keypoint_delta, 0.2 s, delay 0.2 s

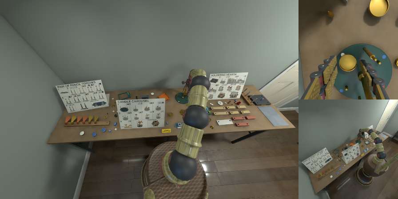R 432 884 779, 0 100 0, 12 0 -99, 52. Base. Camera 938, 0 79 61, 100 0 0

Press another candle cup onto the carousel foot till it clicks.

R521416465493501508504501495 B500500500
